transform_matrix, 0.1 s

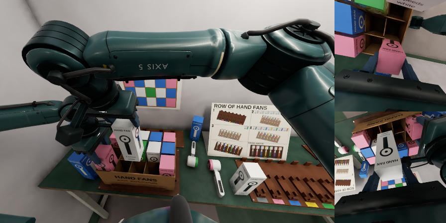R 350 150 359, 41 0 -91, 0 100 0, 55. L 346 278 195, 0 0 -100, -100 0 0, 56. Base. Head 5 36. Camera 117 8 577, 80 7 -59, 9 -100 0
right matrix: -0.911 -0.003 0.413 0.350 -0.005 1.000 -0.003 0.150 -0.413 -0.004 -0.911 0.359; gripper: 0.055
left matrix: 0.001 -1.000 -0.001 0.346 -1.000 -0.001 0.004 0.278 -0.004 0.001 -1.000 0.195; gripper: 0.056
base: 0.000 0.000 0.000
head: 0.087 0.630

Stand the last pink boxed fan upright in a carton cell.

right matrix: -0.911 -0.003 0.412 0.350 -0.005 1.000 -0.003 0.150 -0.412 -0.005 -0.911 0.360; gripper: 0.052
left matrix: 0.002 -1.000 -0.001 0.346 -1.000 -0.002 0.004 0.278 -0.004 0.001 -1.000 0.167; gripper: 0.052
